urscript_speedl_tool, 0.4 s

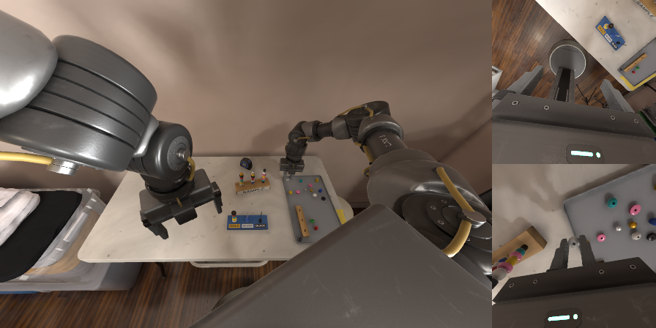R 221 694 550, 0 100 1, 100 0 -9, 22. L -118 350 160, 0 100 0, 88 0 47, 110. Base. Camera 779, 0 73 68, 100 0 0

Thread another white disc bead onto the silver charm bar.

speedl(in_tool([-0.180, -0.148, -0.054, 0.00, 0.00, 0.00]), a=5) # right
rq_move(255) # right
speedl(in_tool([0.000, 0.000, 0.000, 0.00, 0.00, 0.00]), a=5) # left
rq_move(0) # left
set_base([0.000, 0.000, 0.000])
